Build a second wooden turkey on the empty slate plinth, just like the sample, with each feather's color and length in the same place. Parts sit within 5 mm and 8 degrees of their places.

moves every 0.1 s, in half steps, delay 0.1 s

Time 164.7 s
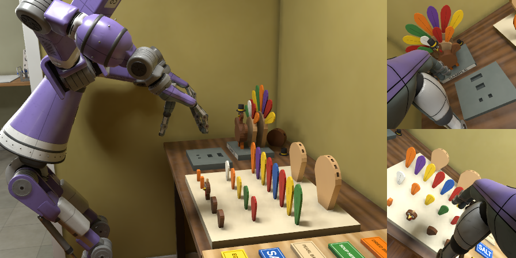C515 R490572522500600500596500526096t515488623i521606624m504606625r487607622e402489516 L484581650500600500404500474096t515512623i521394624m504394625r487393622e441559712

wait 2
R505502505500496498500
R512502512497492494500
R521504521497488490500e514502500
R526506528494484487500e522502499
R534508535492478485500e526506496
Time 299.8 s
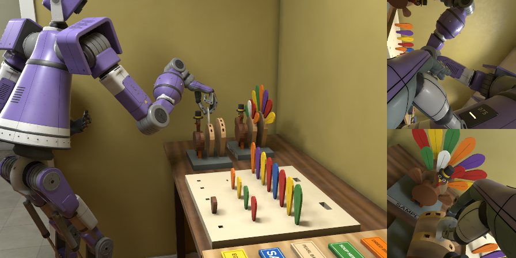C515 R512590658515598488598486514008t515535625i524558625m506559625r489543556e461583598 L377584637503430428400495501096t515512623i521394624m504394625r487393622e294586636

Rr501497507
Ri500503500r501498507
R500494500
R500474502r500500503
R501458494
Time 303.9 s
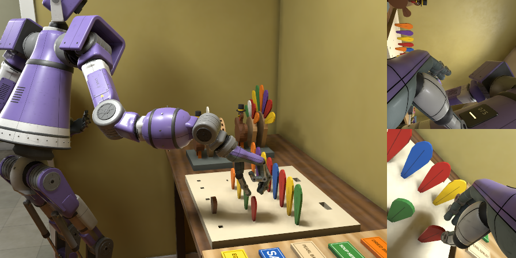C515 R539614507515597482598488518019t515530625i524564625m506564625r490540566e439567534 L377584637503430428400495501096t515512623i521394624m504394625r487393622e294586636

R500536500t500506500i500495500m500495500
R500530500t500506500i500495500m500495500
R500518500t500506500i500495500m500495500
Rt500505500i500495500m500495500
Rt500505500i500495500m500495500
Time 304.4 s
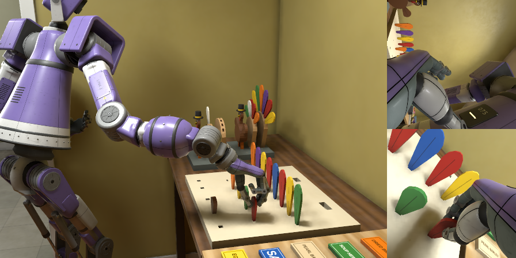C515 R539622507515597482598488518007t515536625i524558625m506558625r490540566e440569536 L377584637503431428400495501096t515512623i521394624m504394625r487393622e294586636

Rt500501500i500496500m500499500
Rt501507498i499498499m500498499
Rt501512495i499496498m499496497r500500497
R500498500t502515494i498495497m499494496
R500482500r500500497
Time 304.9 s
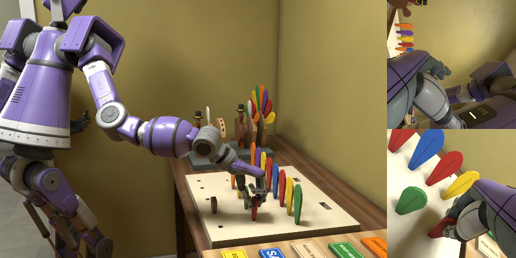C515 R539622507515597482598488518002t515539625i524556626m506556626r490540565e440569536 L377584637503430428400495501096t515512623i521394624m504394625r487393622e294586636

R498462500i499493497m500493497r500500497
R493444507
R485438518t501513496r500500497
R472440545502500500500
R462448572506500501500r500501497
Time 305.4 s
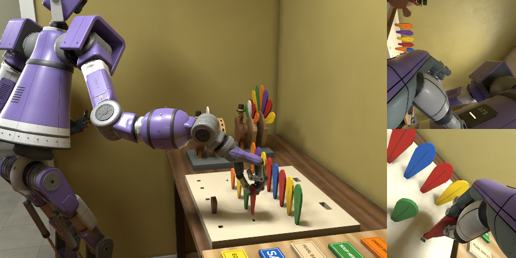C515 R537612509515597482598488518001t515539624i524555625m507556625r490540560e436567533 L377584637503430428400495501096t515512623i521394624m504394625r487393622e294586636

R463456588508500501500
R470460596508500501500
R477464601509500503500r500501498
R479466602509500503500e492522517
R481468604508500501500e501520518
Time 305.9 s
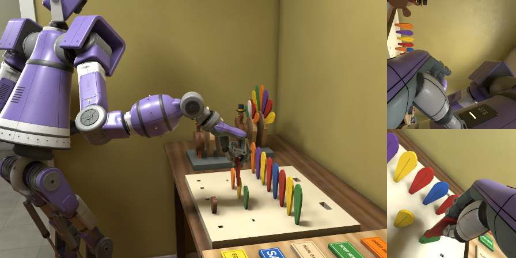C515 R529600532515598487598487517001t515539625i524555625m507556625r490542557e426571533 L377584637503430428400495501096t515512623i521394624m504394625r487393622e294586636

R485468601506500501500e509516517
R485470603507500503500
R487470603509500503500
R489470605508500501500
R489470605508498501500
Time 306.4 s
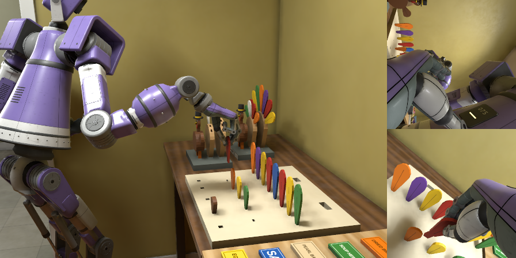C515 R524591559514599493598488516001t515539625i524555625m507556625r490542556e429575538 L377584637503430428400495501096t515512623i521394624m504394625r487393622e294586636

R489472603509498503500
R489472605509500503500
R491474604506500501500
R489474605506500501500
R489476603508500501500
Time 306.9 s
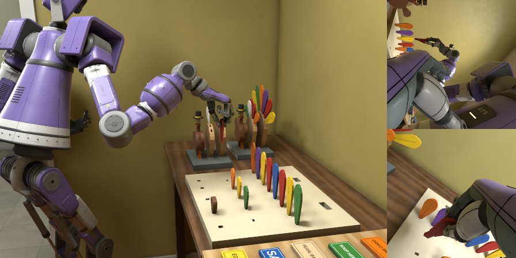C515 R522584588513599500598487516001t515539625i524555625m507556625r490542556e440577544 L377584637503430428400495501096t515512623i521394624m504394625r487393622e294586636

R489476605508500501500
R490478607509498503500
R489480605509498503500
R487484605508500501500
R487488603508500501500
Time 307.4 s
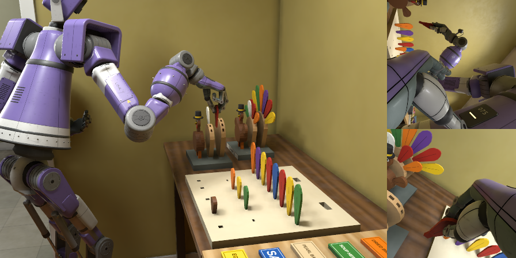C515 R519578616511599507598488515001t515539625i524555625m507556625r490542556e457575556 L377584637503430428400495501096t515512623i521394624m504394625r487393622e294586636

R488500599508498501500
R490512584506498501500
R492526554
R495534523t502514495r500501500
R499526504
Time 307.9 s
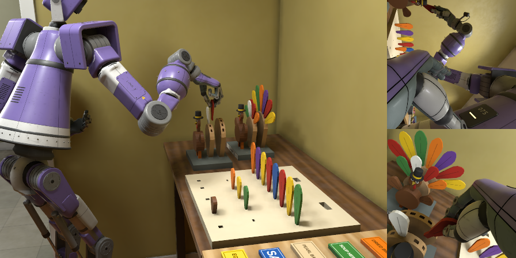C515 R516579639511599511598488515001t515539625i524555625m507556625r490542556e465576570 L377584637503430428400495501096t515512623i521394624m504394625r487393622e294586636

R500510500502500500500
R500500500
hold
hold
R500502500499500504500
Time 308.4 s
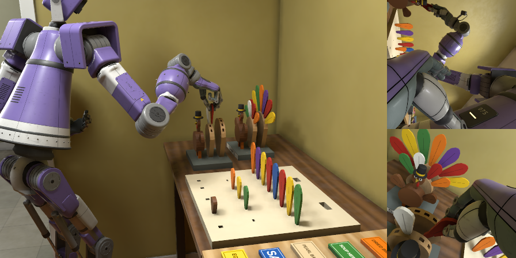C515 R516582639511599512598487514001t515539625i524555625m507556625r490543556e464577569 L377584637503430428400495501096t515512623i521394624m504394625r487393622e294586636

R498506502499502506500
R499510504497504507500
R499512504
R499512504498502502500
R499512504500500502500e499500496
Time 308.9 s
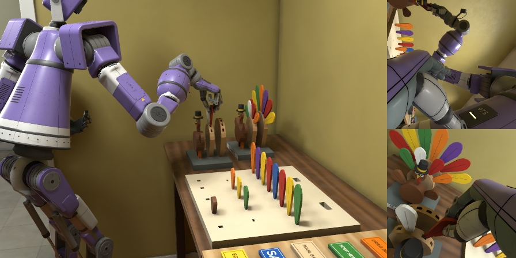C515 R515584640507599510599492513001t515539625i524555625m507556625r490543556e464577571 L377584637503430428400495501096t515512623i521394624m504394625r487393622e294586636

R498508502
hold
hold
hold
R500510502
R499518506
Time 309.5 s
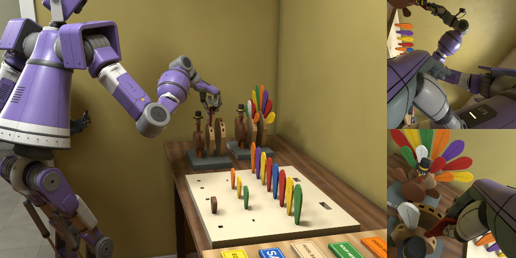C515 R515586640506599511599492513001t515539625i524555625m507556625r490543556e464577571 L377584637503431428400495501096t515512623i521394624m504394625r487393622e294586636

R499522506
R499520506500498500500t502511496i498495498m499495498
Rt500504499i499498500m500498500
Rt500499500i500501500m500501500
R500500500t500499500i501501500m500501500
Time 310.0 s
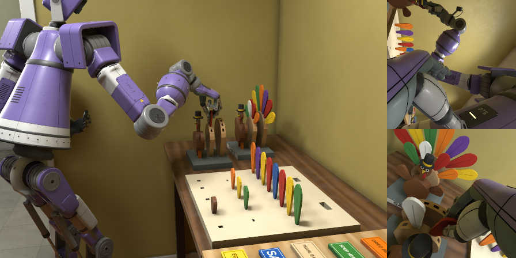C515 R515590642506599511599492513002t515539625i524556626m507556626r490543556e462579571 L377584636503431428400495501096t515512623i521394624m504394625r487393622e294586636

Rt500498500i501502500m500502500
Rt500498500i500503500m500503500
Rt500493500i500505500m500505500r500499502
Rt500493500i499505500m500505500r500499505
Rr500497506
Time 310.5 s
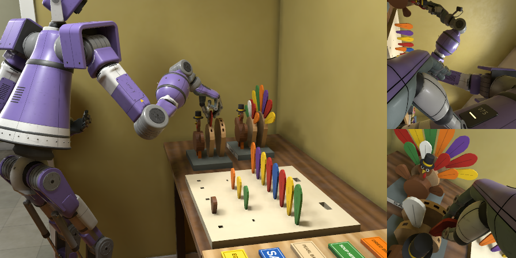C515 R515590642506599511599493514012t515533625i524561625m507561625r490542557e462579571 L377584637503430428400495501096t515512623i521394624m504394625r487393622e294586636

Rr500498506
R500496500i500501500r500499505
R500482498
R501466494498500500500r500500502
R504460475494500499500
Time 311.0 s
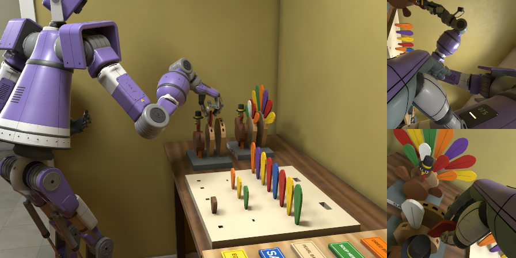C515 R515587641506599511599492514019t515530625i524564625m507564626r490540565e463578571 L377584637503430428400495501096t515512623i521394624m504394625r487393622e294586636

R509464452488500498500
R514490429481500497500
R517518412475500496500
R518534406473498494500
R518536404473498494500
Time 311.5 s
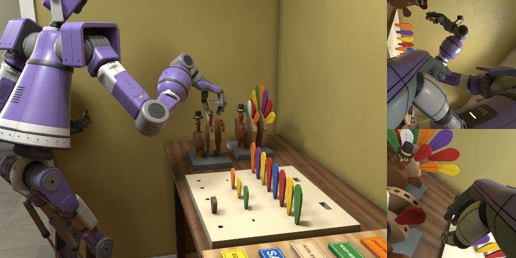C515 R518585624509599495599492515019t515530625i524564625m507564626r490540566e464573563 L377584637503431428400495501096t515512623i521394624m504394625r487393622e294586636

R516536407475500494500
R516534407475500494500
R516534407475498494500
R518536406473498494500
R518538406473500494500
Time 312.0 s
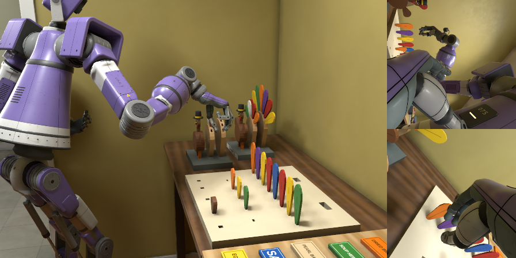C515 R523594598515595473598490519019t515530625i524564625m507564626r490540566e454570546 L377584637503431428400495501096t515512623i521394624m504394625r487393622e294586636

R518536406475500494500e463482457
R516536405475500494500e464480459
R516536407475498494500
R516538415477498493500
R514540429479500495500
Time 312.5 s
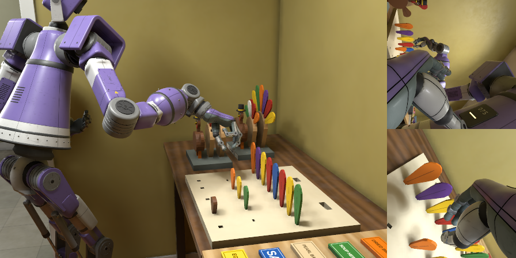C515 R528603572520585452597490522019t515530625i524564625m507564626r490540566e444566535 L377584637503431428400495501096t515512623i521394624m504394625r487393622e294586636

R509540454486500498500
R505536477494500499500
R501522492498500498500
hold
hold
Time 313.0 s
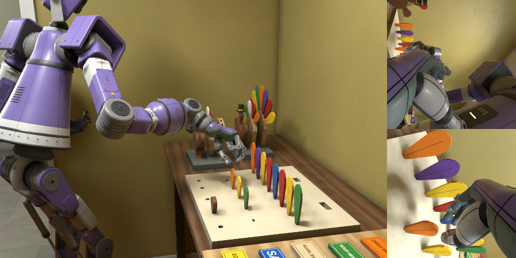C515 R529611563522580444597490523019t515530625i524564625m507564626r490540566e440566534 L377584637503431428400495501096t515512623i521394624m504394625r487393622e294586636

R500514500
R500528500
R500538500
R500540500t500504500i500497500m500497500
R500538502t500506500i500495500m500494500e499510508
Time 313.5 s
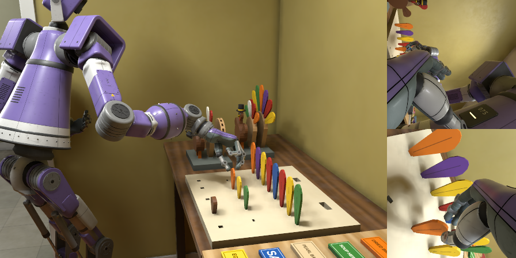C515 R529617563521580444597490523019t515530625i524564625m507563626r490540566e440568535 L377584637503431428400495501096t515512623i521394624m504394625r487393622e294586636

R500530502t500506500i500495500e501506506
R500518500t500506500i500495500m500494500
Rt500506500i500495500m500494500
Rt500506500i500494500m500494500
Rt500501499i500494500m500499499
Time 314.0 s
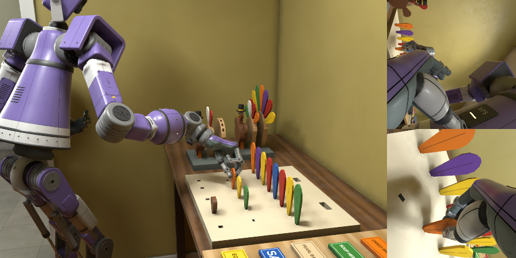C515 R529623564522580444597490523004t515537625i524556626m507556626r490540566e440570536 L377584637503430428400495501096t515512623i521394624m504394625r487393622e294586636

Rt501507498i499498499m499497498
Rt501513496i499497498m499495497r500500498
R500498500t502518494i498496497m499492496r500500497
R500482500i498494497
R500462502r500500497
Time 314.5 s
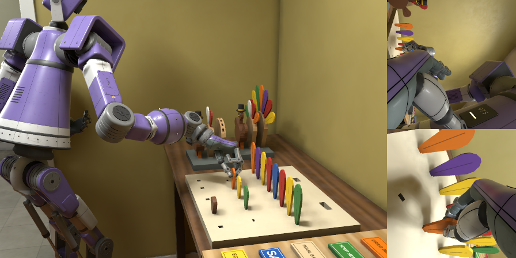C515 R529622564521580444597490523001t515539625i524555626m506555626r490540563e440570536 L377584637503430428400495501096t515512623i521394624m504394625r487393622e294586636

R499446510504500499500t502515495r500500497
R495440523510500501500
R491444550521500503500i499493498r500500497
R487454573529500506500e516502510
R486460583533500507500e518508515
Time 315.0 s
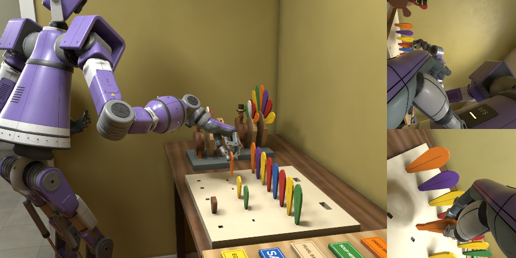C515 R528609571521586453597489522001t515539625i524556626m506555626r490540559e440567535 L377584636503430428400495501096t515512623i521394624m504394625r487393622e295586636

R484460585537500507500r500501498e517514520
R484462585537500507500
R484460585535500507500
R484462583535500507500t501515495r500501499
R484464585537500507500
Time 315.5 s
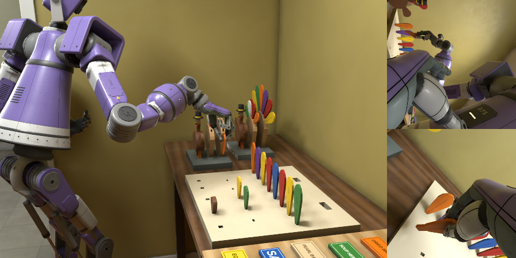C515 R524599595515597484598488518001t515539625i524556626m506555626r490541557e445571540 L377584637503431428400495501096t515512623i521394624m504394625r487393622e294586636

R484464585535500507500
R484464585535500507500r500501499
R485468579533500505500
R486478571531500503500
R490498554521500503500
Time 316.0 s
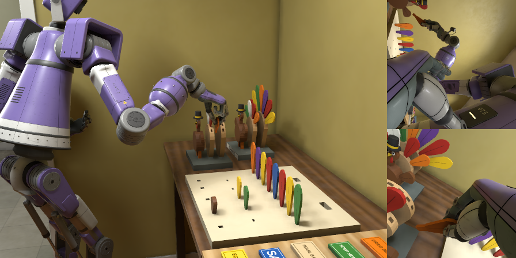C515 R520590619510598515598488514001t515539625i524555626m506555626r490543555e450577551 L377584637503430428400495501096t515512623i521394624m504394625r487393622e294586636

R493516533510498502500
R498516514
R499508504502500500500
hold
hold
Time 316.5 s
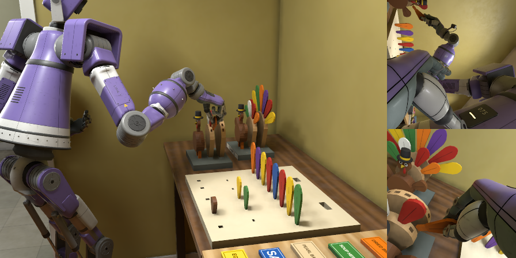C515 R518592625509597523598488513001t515539625i524555626m506555626r490543555e450580555 L377584637503431428400495501096t515512623i521394624m504394625r487393622e294586636

R498502502498498502500
R497506507499498504500e510492499
R497508509499498504500
R498508510
R499508510500498502500
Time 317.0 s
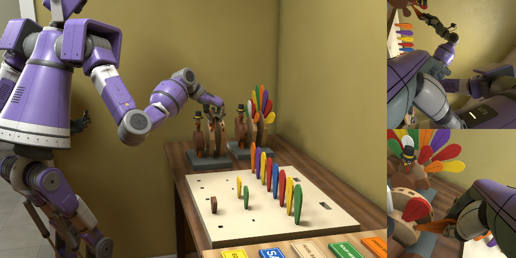C515 R517593626506597522598490515001t515539625i524555626m506555626r490543555e451579555 L377584637503431428400495501096t515512623i521394624m504394625r487393622e294586636

R499508508
hold
R498502502
hold
hold
R499506506
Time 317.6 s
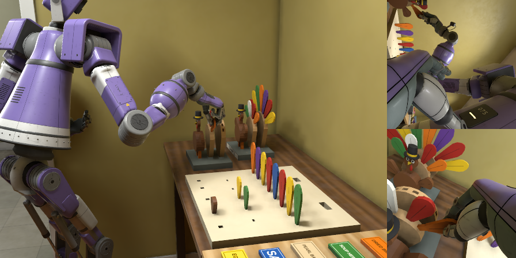C515 R517594628505597522598491516001t515539625i524555626m506555626r490543555e451580556 L377584637503430428400495501096t515512623i521394624m504394625r487393622e294586636

R498512512
R498514516498500500500
R498512516t500511496i499494498m500495498
R499508508t500504499i500498499m500498499
Rt500499500i500501500m500501500
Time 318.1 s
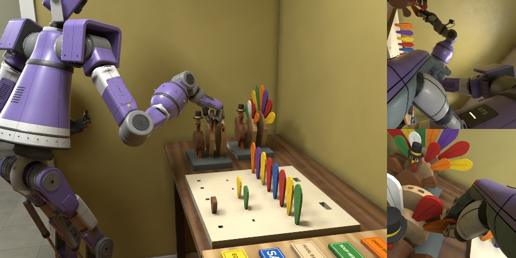C515 R517597631505598521598491516001t515539625i524555626m506555626r490543555e452581558 L377584637503430428400495501096t515512623i521394624m504394625r487393622e294586636

Rt500499500i500502500m500501500
R500500500t500498500i500502500m500502500
Rt500498500i500503500m500502500
Rt500494500i500505500m500505500r500499502
Rt501493500i500507500m500507500r500499505
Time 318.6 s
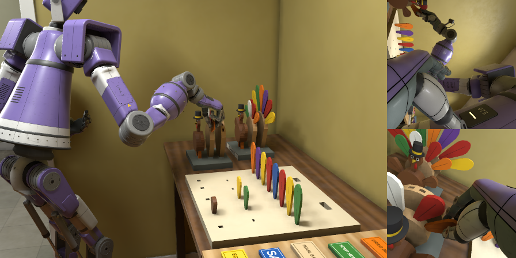C515 R517597631505598521598491516007t514536625i524558626m506558626r490543555e452581558 L377584637503430428400495501096t515512623i521394624m504394625r487393622e294586636

Rt501494499i500504499m500505499r500497506
Rt501497499i500502500r500498506
R500498500r500499505
R500484498r500500504
R499466494t500499500i500502500m500502500
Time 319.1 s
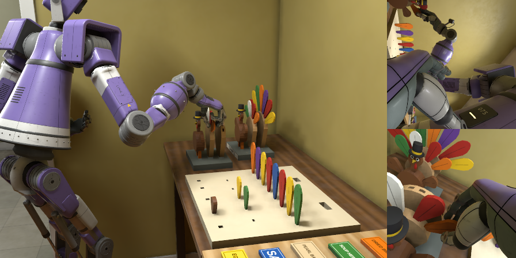C515 R517597631505598521598491516020t515529624i524564626m506564625r490540563e452581558 L377584637503430428400495501096t515512623i521394624m504394625r487393622e294586636

R500456474498500498500t500497500i500503500m500503500
R498458448
R496484420496500501500
R495508402494500501500
R496522393494500499500
